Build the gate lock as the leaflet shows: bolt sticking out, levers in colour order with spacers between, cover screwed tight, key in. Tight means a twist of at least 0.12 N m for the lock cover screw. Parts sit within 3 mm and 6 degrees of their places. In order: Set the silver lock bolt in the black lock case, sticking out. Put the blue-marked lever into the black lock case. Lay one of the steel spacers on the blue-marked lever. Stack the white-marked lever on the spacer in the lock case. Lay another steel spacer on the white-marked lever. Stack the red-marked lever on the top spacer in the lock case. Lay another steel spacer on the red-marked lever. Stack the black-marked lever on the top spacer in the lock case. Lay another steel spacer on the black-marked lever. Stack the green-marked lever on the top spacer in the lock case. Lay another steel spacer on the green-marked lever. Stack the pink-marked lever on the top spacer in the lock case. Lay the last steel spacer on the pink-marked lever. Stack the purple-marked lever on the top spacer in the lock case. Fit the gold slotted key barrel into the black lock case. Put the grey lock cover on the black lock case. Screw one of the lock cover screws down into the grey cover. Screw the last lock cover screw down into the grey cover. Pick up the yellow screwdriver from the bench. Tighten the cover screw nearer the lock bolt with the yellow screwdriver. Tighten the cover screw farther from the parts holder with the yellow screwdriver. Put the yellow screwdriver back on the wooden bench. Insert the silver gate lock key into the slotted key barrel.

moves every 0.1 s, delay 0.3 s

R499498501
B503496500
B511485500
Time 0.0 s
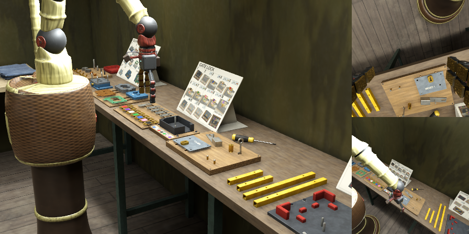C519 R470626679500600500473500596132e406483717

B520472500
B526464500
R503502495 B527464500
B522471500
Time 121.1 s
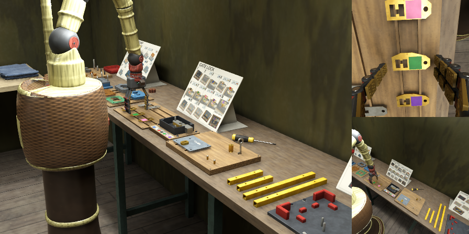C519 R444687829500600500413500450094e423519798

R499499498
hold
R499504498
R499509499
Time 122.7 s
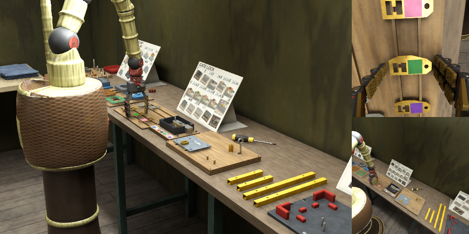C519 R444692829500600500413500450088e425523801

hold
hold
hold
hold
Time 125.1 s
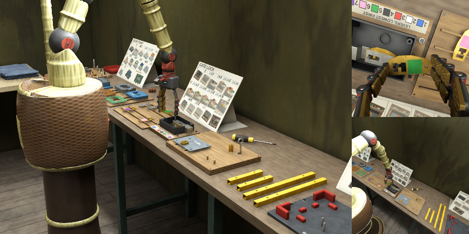C519 R492676785499600501432499573081e449513764

R507509492500507500500
R502507497
hold
R500498499500500499500
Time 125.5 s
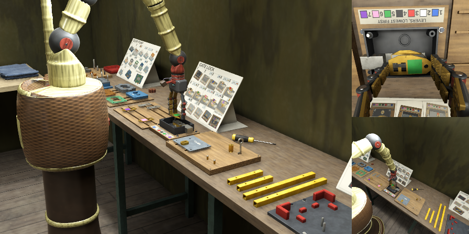C519 R500678778499600500449499586081e454516760

hold
hold
hold
R499499499
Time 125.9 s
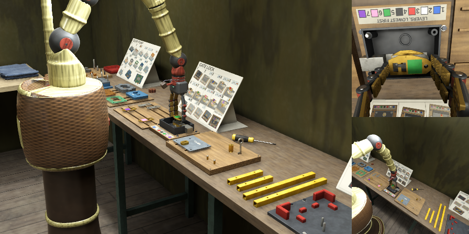C519 R500679778500600500450500587081e454516760

R498501499
R498502499
R499503499
R500503499
R499503499
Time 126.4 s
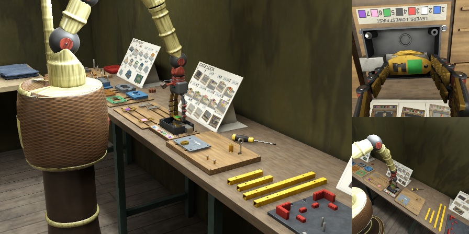C519 R499680778500600500450500587081e454517760

R499503499
R499504499
R499504499
R499504499
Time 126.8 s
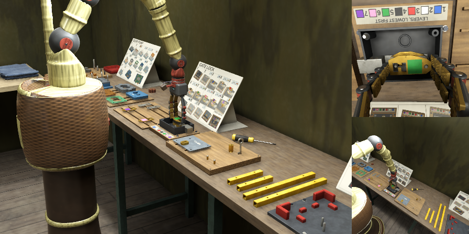C519 R499682778500600500450500587081e455518761

R499503499500500500510
R499501499500500500505
hold
hold
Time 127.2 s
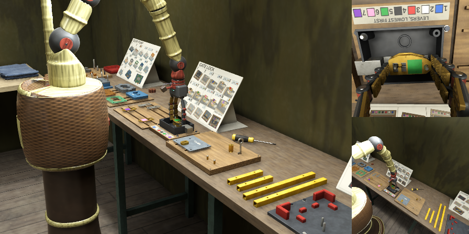C519 R499684778500600500450500587081e456520761

hold
R499498499
hold
hold
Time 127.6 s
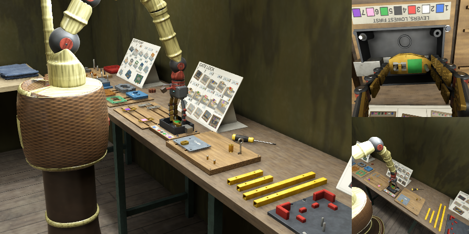C519 R500684777500600500450500587085e456520761

R499489499
R499479500500499500505
R497474505500497500500
R493479512500493500500
R488487524500487500500
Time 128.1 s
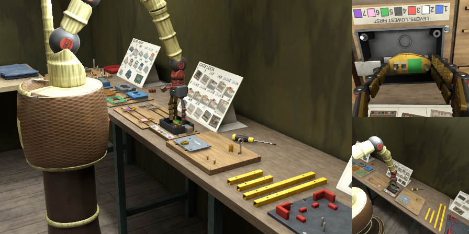C519 R500681778500600500450500586086e454517761

R484493536500480500500
R480497547500475501500
R477498554500471501500
R475499556501470500500
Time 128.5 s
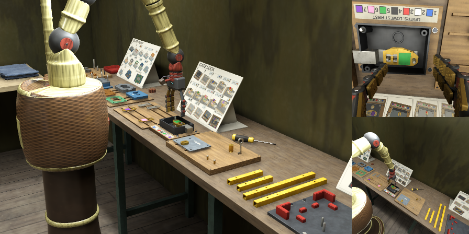C519 R495675787501600500436501576091e449513765

R474498557501469500500
R475497557501469500500
R475497557501469501500
R475499556501469501500
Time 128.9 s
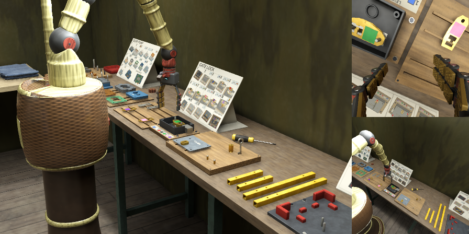C519 R487675807500600499413501549091e445514776

R475499557501469500500
R475498557501469500500
R475497556501470501500
R477500550501473501500
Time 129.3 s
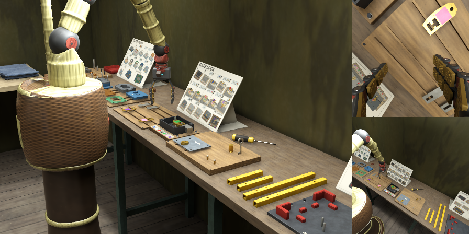C519 R476675833500600499400500501091e436517792

R481505543502476500500
R486515532502482500500
R490523520501488500500
R495525509
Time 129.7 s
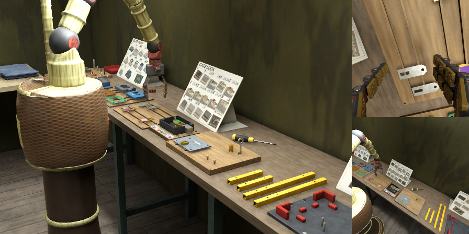C519 R467676855500600499407500463091e429522803

R499519503501498500500
R500510499
R499502498
hold
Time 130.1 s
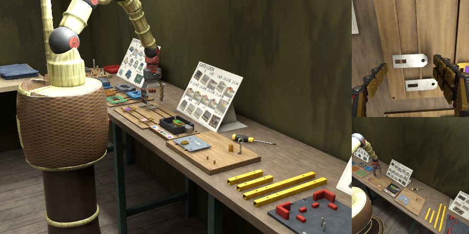C519 R464686861500600499412500453091e429531809

hold
hold
R500504499
R500509499
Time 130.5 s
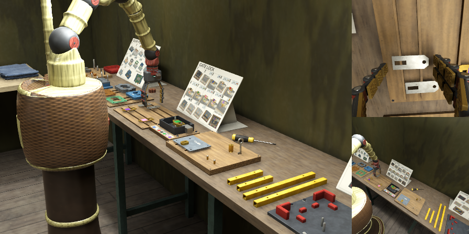C519 R464686861500600500412500452091e429531809

R499512498
R499510498
R499505498
hold
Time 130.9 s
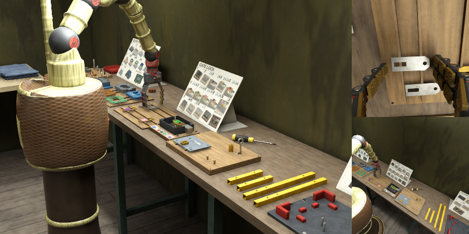C519 R464690861500600500412500453091e430534810

hold
R499498498500500500477
R499499499
hold
hold
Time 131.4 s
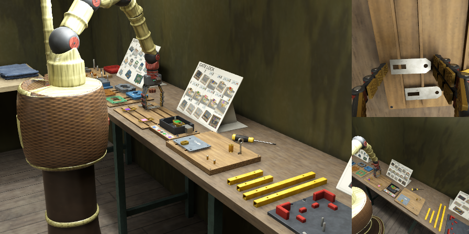C519 R464692860500600500412500453091e431535810

hold
hold
hold
hold
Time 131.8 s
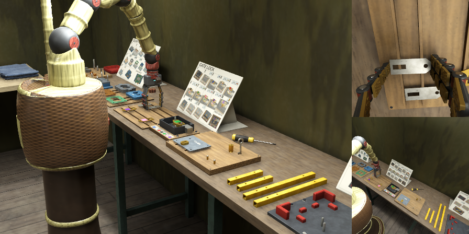C519 R464692861500600500412500453079e431536811

hold
hold
hold
hold
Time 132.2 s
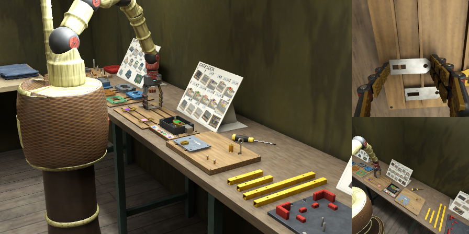C519 R464692861500600500412500453079e431536811

R499488498
R499477498
R500464498
R501461495500502500500
R505466487500507500500
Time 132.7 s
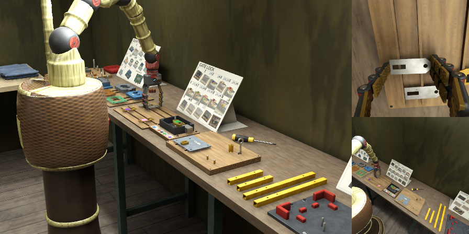C519 R464688860500600500412500453079e430532809

R509477476500513501500
R515489462500519501500
R520496451500525500500
R523499443499529500500
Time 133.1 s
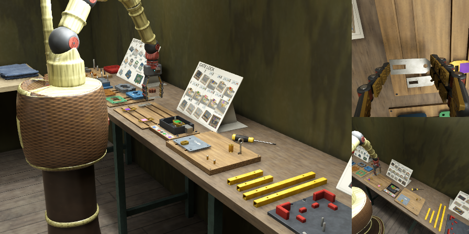C519 R466676856500600500408500461079e429522803

R525498441499531500500
R525498439499532500500
R524499439499532499500
R524499439499532499500
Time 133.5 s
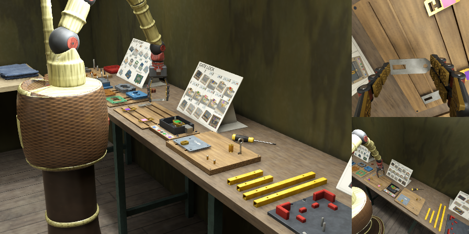C519 R474675838499600501400500493079e434519795

R524499439499532500500
R525499439499532500500
R525499439499531500500
R523499442499530499500
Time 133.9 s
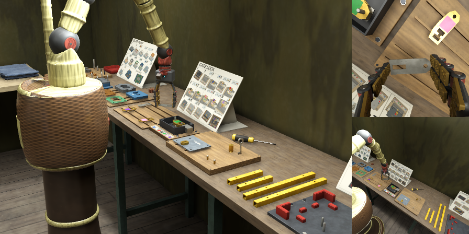C519 R486675810500600501410499543079e443515779

R522499447499528499500
R517500456499523500500
R513501467499517500500
R508505480499510500500
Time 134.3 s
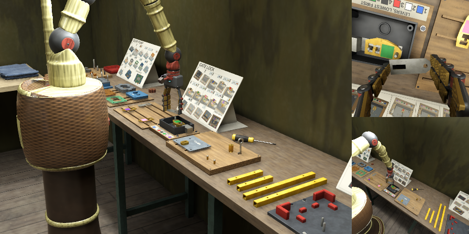C519 R495676787500600501435499576079e449514765

R504508490499505499500
R501506496
hold
hold
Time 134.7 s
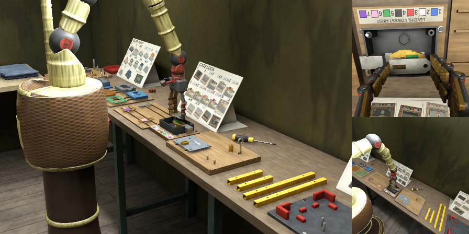C519 R499677778499600500449499586079e452515760

hold
hold
R499500499
R499501499
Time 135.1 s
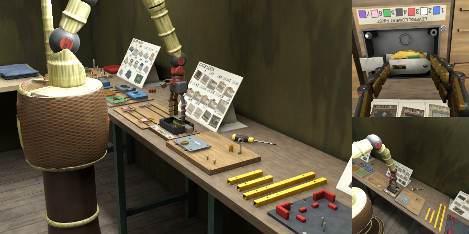C519 R499679778500600500450500586079e453516760

R499503499
R499503499
R499504499
R499504499
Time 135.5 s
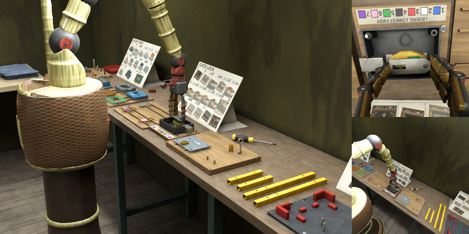C519 R500680778500600500450500586079e454517760

R499504499
R499504499
R499503499501500500510
R499502499501500500505
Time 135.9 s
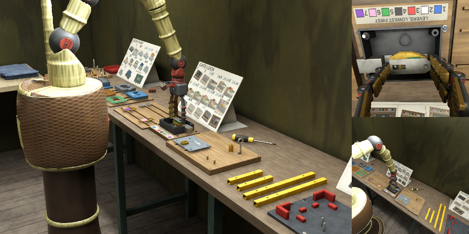C519 R499682778500600500450500586079e455519761

hold
hold
hold
hold
